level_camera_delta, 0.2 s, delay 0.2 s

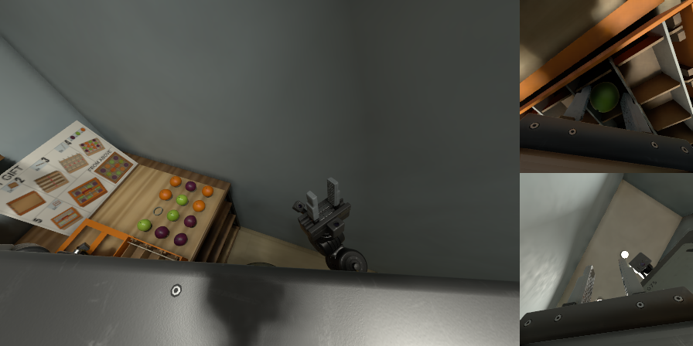R 122 300 158, -29 -94 19, -84 15 -51, 40. L -507 721 44, 0 100 0, 90 0 44, 50. Base. Camera 781, 0 83 56, 100 0 0

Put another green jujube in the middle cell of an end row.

R500500500 L517445537500500500495 B500500500
